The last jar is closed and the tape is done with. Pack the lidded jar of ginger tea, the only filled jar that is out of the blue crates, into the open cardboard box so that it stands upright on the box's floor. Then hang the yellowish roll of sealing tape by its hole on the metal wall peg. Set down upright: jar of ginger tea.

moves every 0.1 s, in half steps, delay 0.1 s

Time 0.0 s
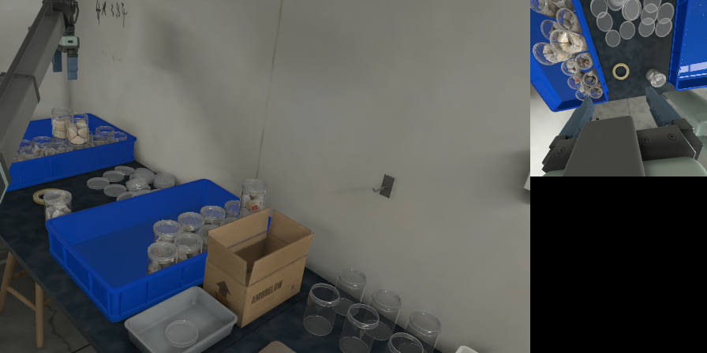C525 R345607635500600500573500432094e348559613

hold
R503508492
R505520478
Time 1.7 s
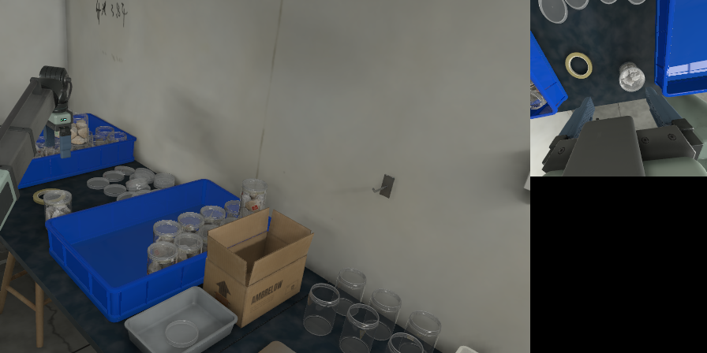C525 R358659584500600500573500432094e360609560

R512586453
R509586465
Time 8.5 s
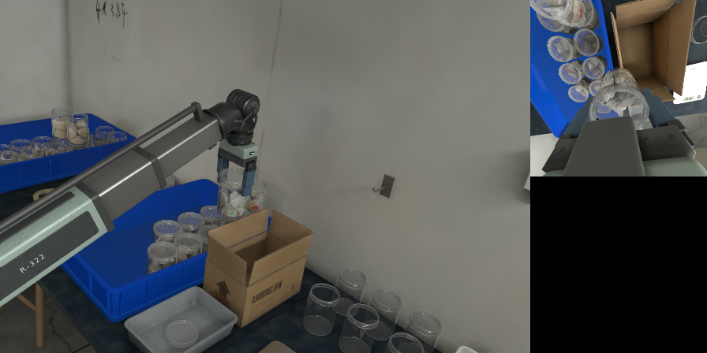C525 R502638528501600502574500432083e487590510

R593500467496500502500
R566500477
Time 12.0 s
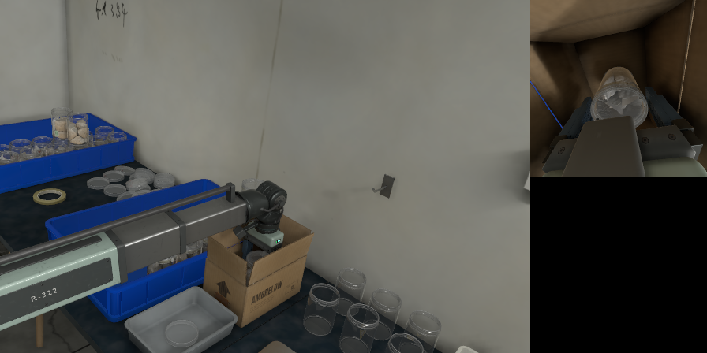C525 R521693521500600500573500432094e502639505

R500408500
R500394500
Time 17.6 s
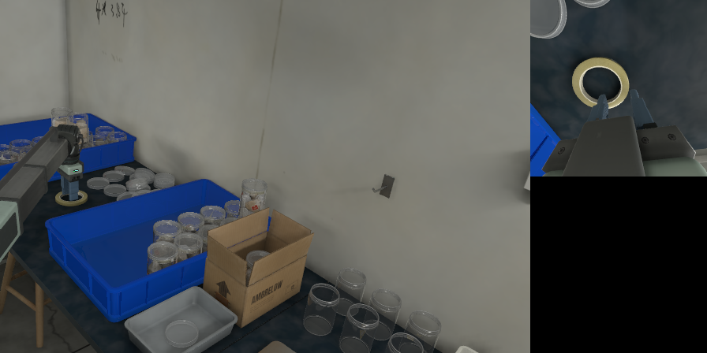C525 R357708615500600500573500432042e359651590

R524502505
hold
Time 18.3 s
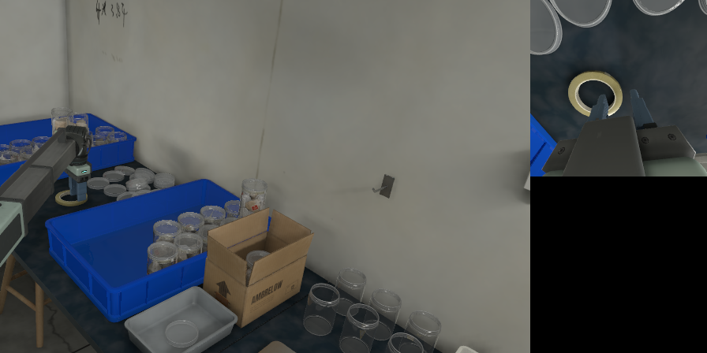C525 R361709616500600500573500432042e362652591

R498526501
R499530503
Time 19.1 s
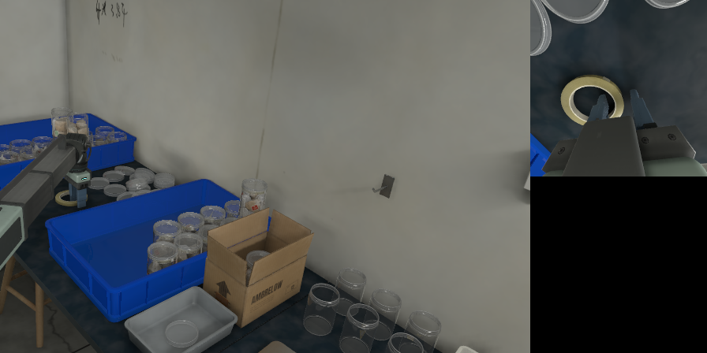C525 R360715616500600500573500432042e362657591

hold
hold
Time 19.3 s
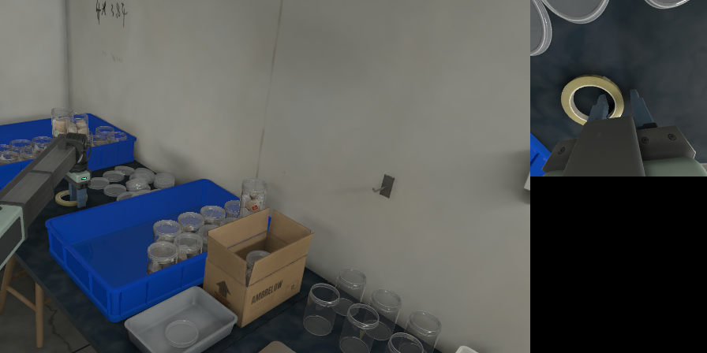C525 R360715616500600500573500432040e362657591

hold
hold
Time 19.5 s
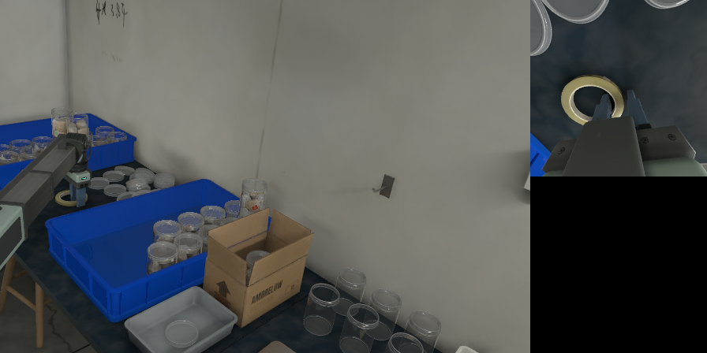C525 R360715616500600500573500432022e362657591

hold
hold
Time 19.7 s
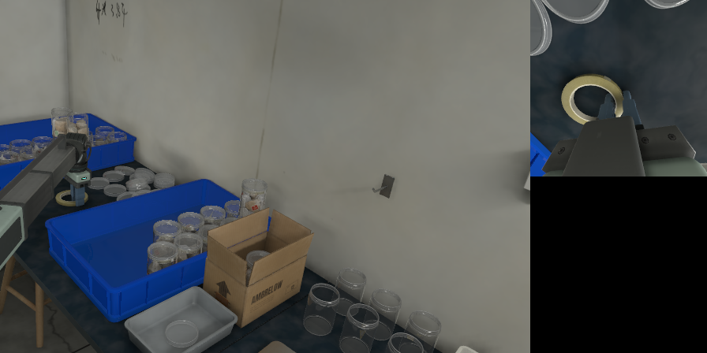C525 R360715616500600500573500432018e362657591

hold
R500500500500500500494
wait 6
R500480500
R500454500
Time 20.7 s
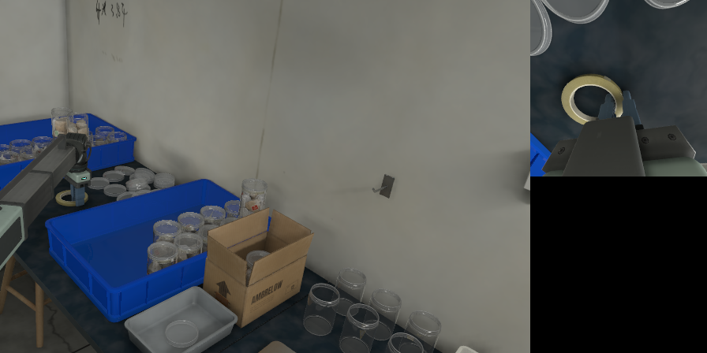C525 R360715616500600500573500432018e362656591

R501426502503500497500
R503406501506500495500
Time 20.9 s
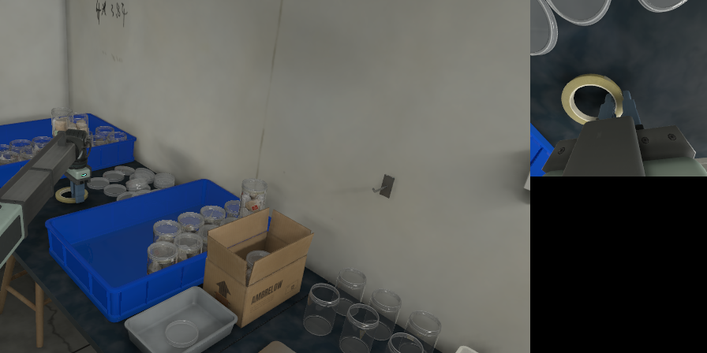C525 R361708616500600500573500432018e361649591

R508392499509500491500
R514388496512500488500
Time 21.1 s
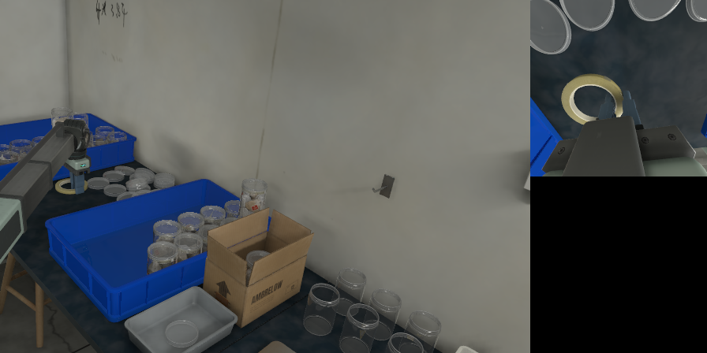C525 R361700616502600502573500432018e361644590

R525392491514500487500
R535396484514500487500
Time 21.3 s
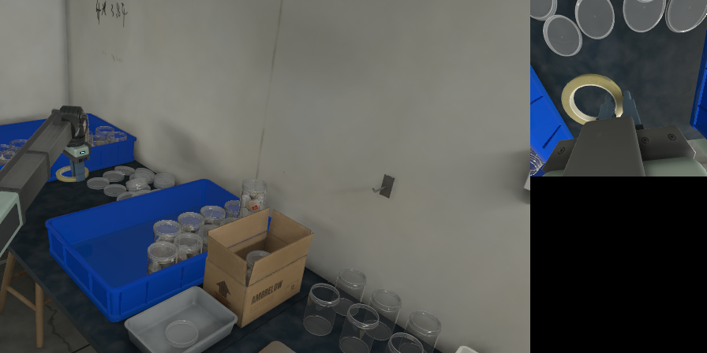C525 R362688616507600507573500432018e360633587

R547398477514500487500
R557408470514500487500
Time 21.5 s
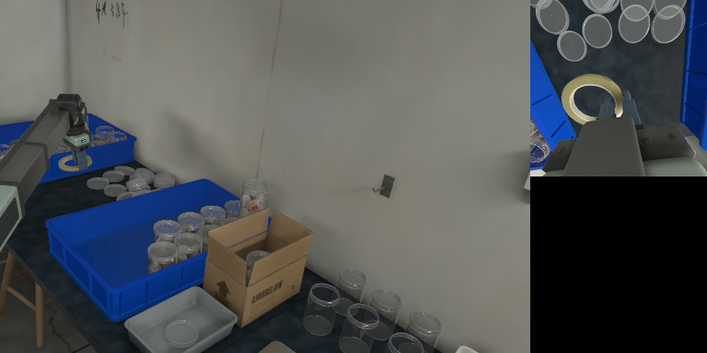C525 R367673614512598513573500432018e362619580

R569418464514500487500
R576430459512500488500
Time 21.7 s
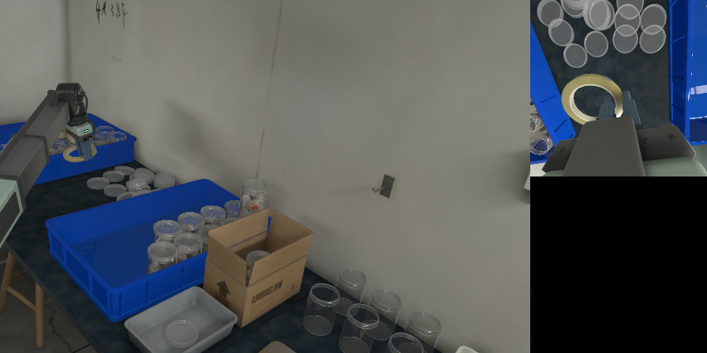C525 R374663610517597519573500432018e366612573

R582440454514500487500
R589450453514500487500
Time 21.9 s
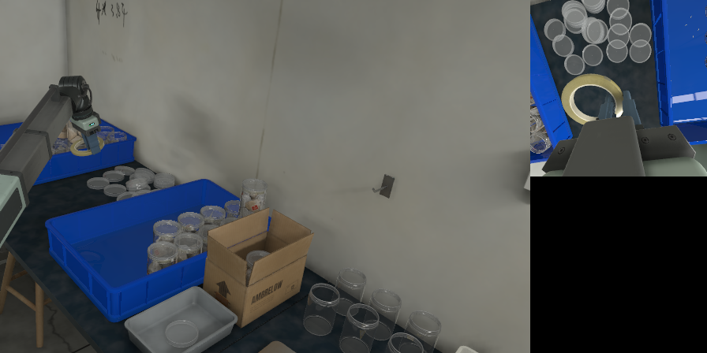C525 R383656605521595523573500432018e372607565

R592460450514500487500
R595466448513500485500
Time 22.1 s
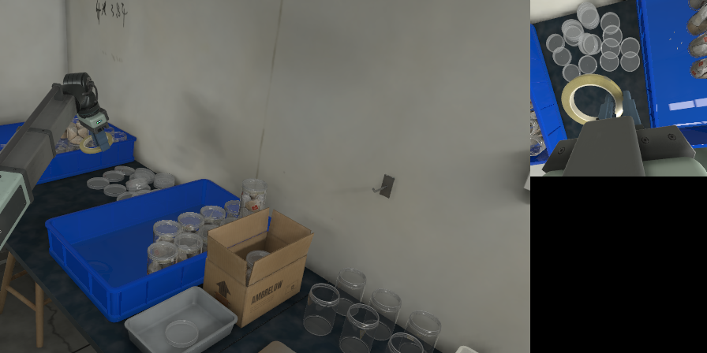C525 R390652601524593527573501432018e375606562

R594474447511500486500
R597478448512500488500
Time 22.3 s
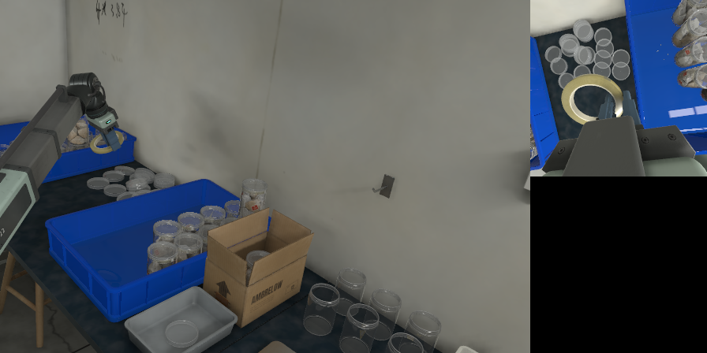C525 R403647594530589533573500432018e386604549

R599482447514500487500
R598486445514500487500
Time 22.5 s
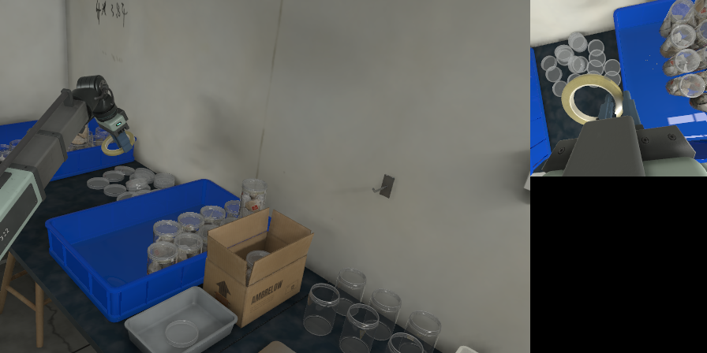C525 R414645588534586537574500432018e393604541

R596488446514500487500
R598488445514500487500
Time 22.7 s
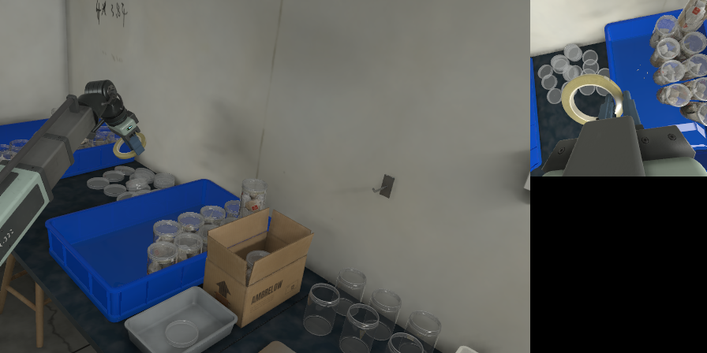C525 R422644583537583541574500432018e397604537

R596488446514502487500
R600488444513502485500
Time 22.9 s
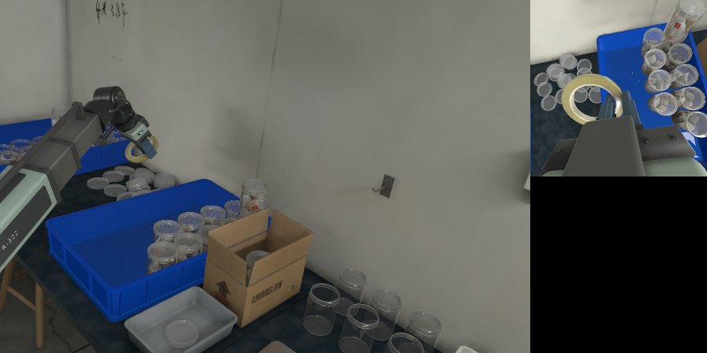C525 R433643578541579545574500433018e404606529

R600486444513500485500
R600486444514500487500
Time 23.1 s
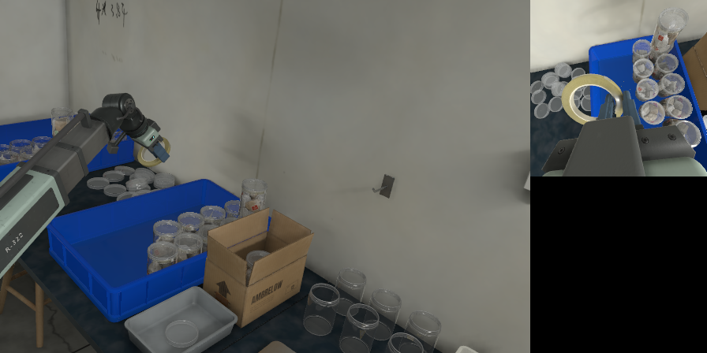C525 R447641570546574550573500432018e415608517

R598486445514500487500
R598486445514500487500
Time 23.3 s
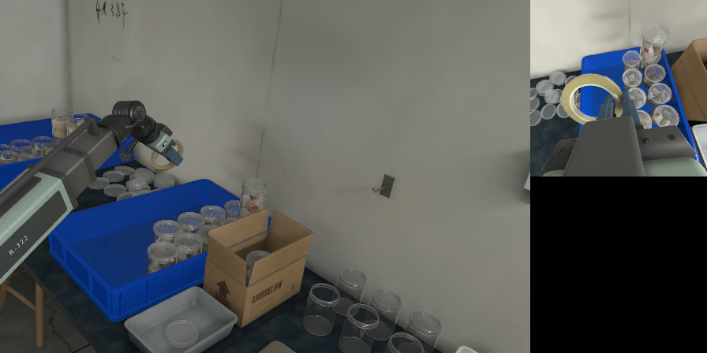C525 R455640565548570553574500432018e418608513

R595486444514502487500
R597486443514502487500
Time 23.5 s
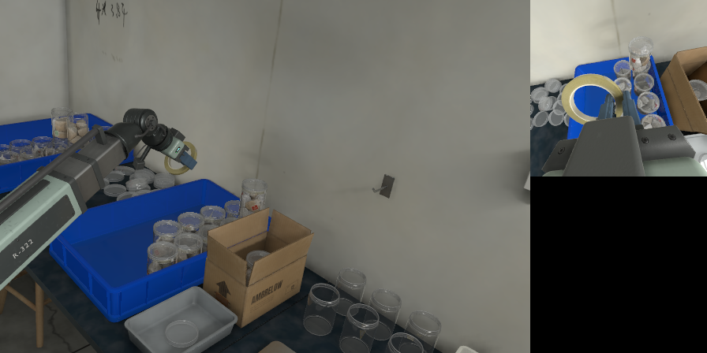C525 R468638558552563557574500433018e429611502

R598488445514500487500
R598488445514500487500
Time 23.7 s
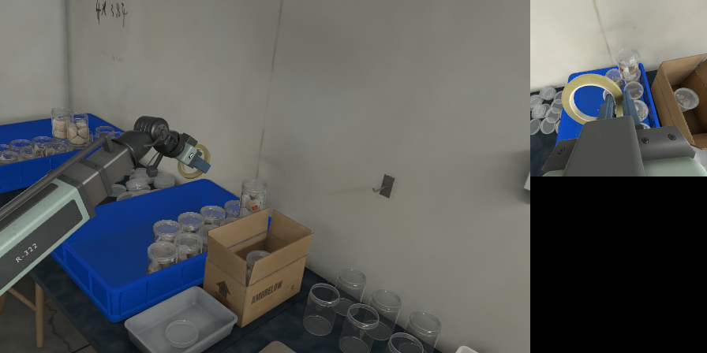C525 R476637553555559559573500432018e433612499

R597486443512502488500
R597486443512502488500
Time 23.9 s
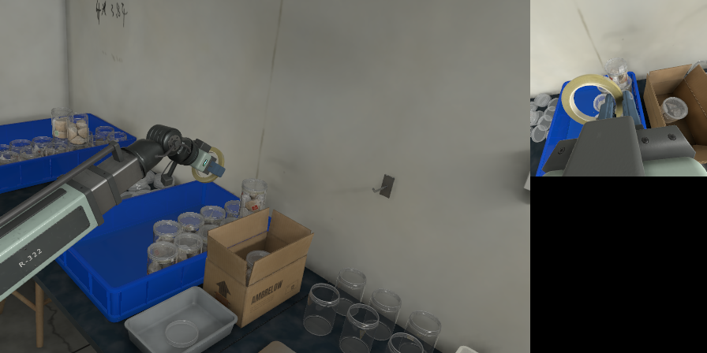C525 R490635545558552563574500432018e444614489

R596486446514500487500
R595486444514500487500
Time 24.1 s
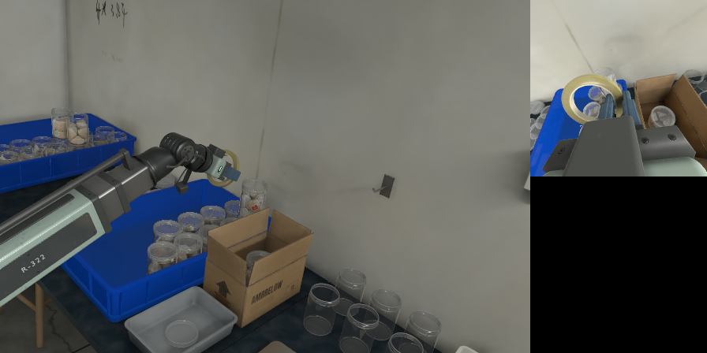C525 R498634540560548565573500432018e448615485

R597486443514500487500
R597486443514502487500
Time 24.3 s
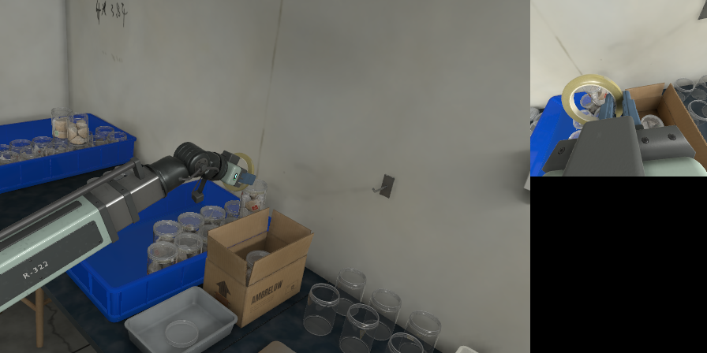C525 R511632533562539568574500433018e460618476

R595486444512502488500
R599486442514500487500
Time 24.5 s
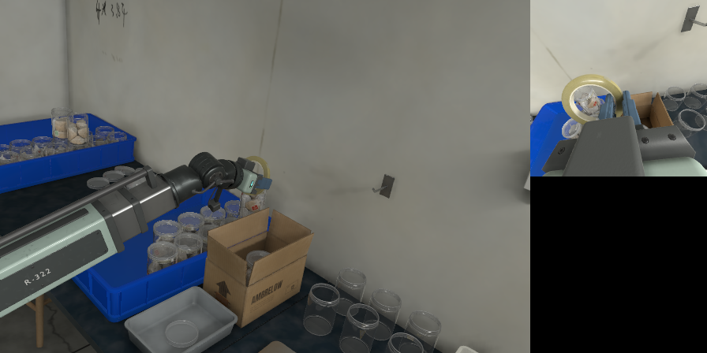C525 R522631527564533569574500432018e469619470

R595486444514500487500
R599486442514502487500
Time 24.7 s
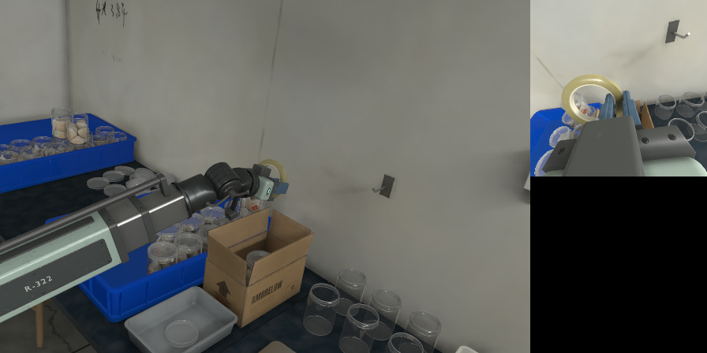C525 R533629520565526571574500433018e477621465

R595486444512502488500
R595486444512500488500
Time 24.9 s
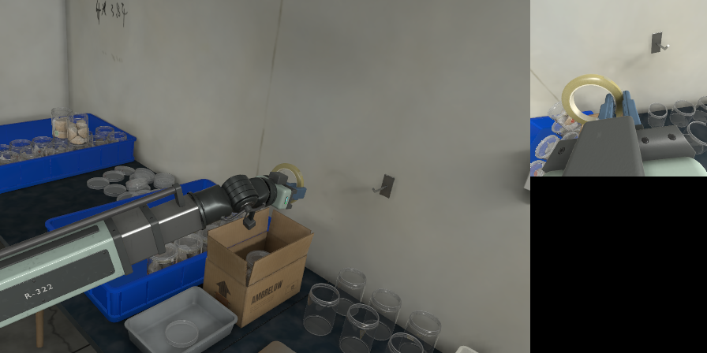C525 R543627514567519572573500432018e486623459

R596486446514500487500
R597486448514500487500
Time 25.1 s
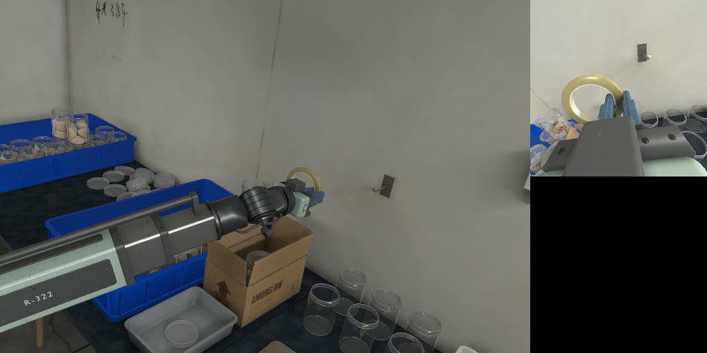C525 R554626507567513573574500432018e496625454

R592490456512500488500
R589492464510500489500
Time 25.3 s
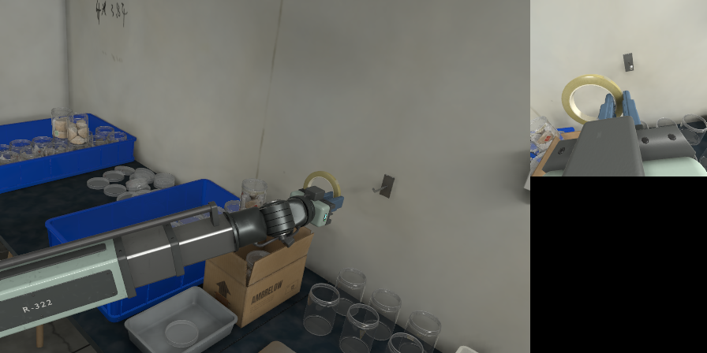C525 R565624502567506574574500432018e506627450

R580496477508502494500
R567502492
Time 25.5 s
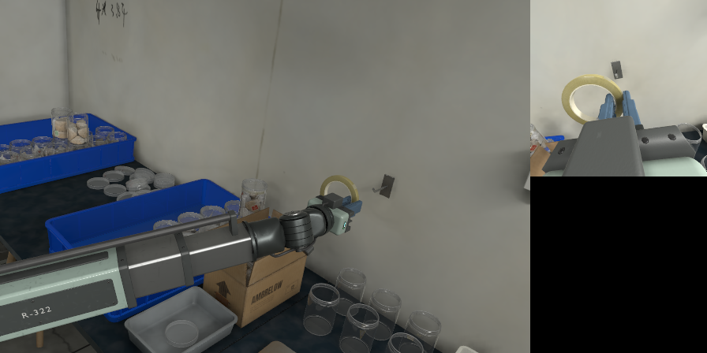C525 R572624499568501574574500432018e510628448

R553504505500500500500
R536504512
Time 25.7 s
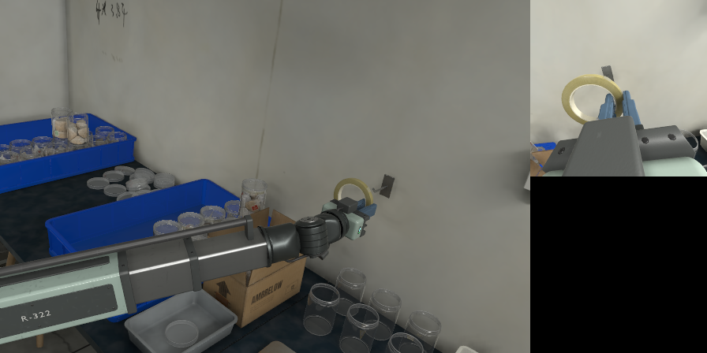C525 R582624498568500573573500432018e520628448

R520504511
R510502507
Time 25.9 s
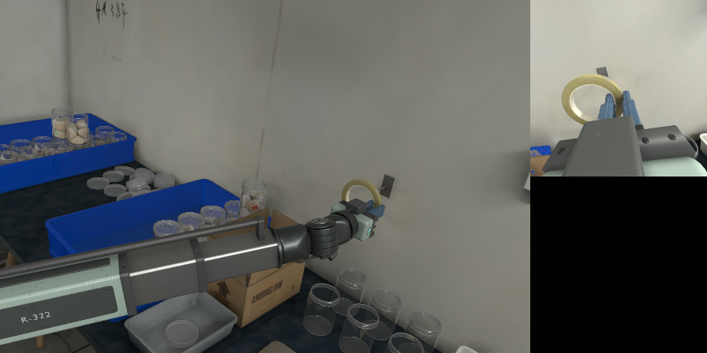C525 R584625499568500574574500432018e522629449

hold
hold
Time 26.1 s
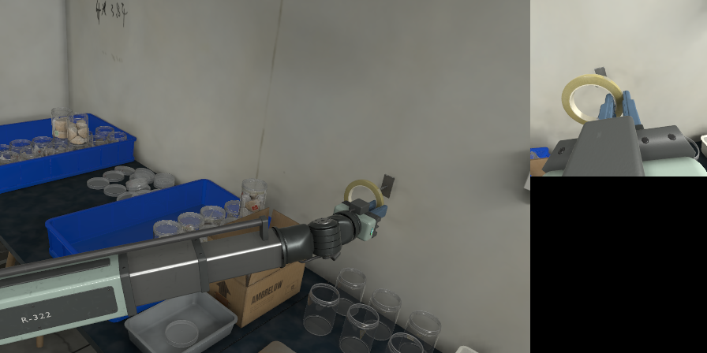C525 R586625500568500574574500432018e523629450

hold
R508502514
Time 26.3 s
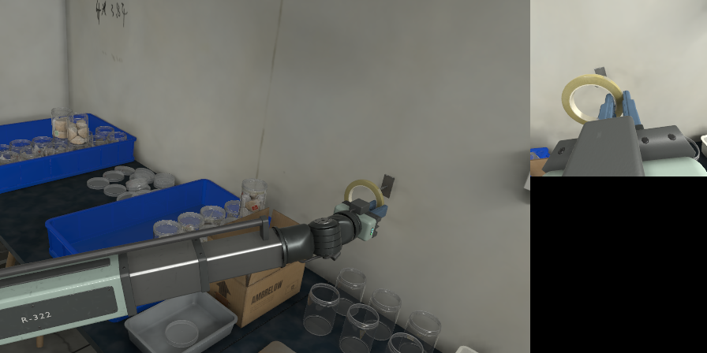C525 R586625500568500573573500432018e523629450

R522502530
R531502539
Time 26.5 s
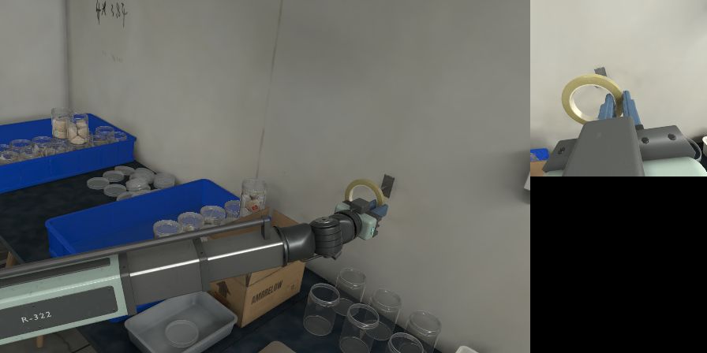C525 R588625503568500574574500432018e525629453

R535502544
R538502546
